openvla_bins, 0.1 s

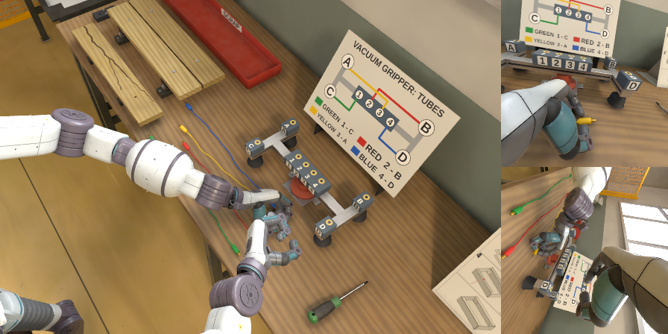R 105 163 1095, 84 -7 54, -36 -81 45, 9, tips 24 37 133, 26 79 135, 8 54 93. L 93 179 1365, 48 80 36, -68 60 -42, 9, tips 24 -37 133, 26 -79 135, 8 -54 93. Camera 1229, 0 -56 -83

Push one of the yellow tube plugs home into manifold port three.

128 128 128 128 128 128 19 128 128 128 128 128 128 128 128 128 128 128 128 128 128 128 20 128 128 128 128 128 128 128 128 128
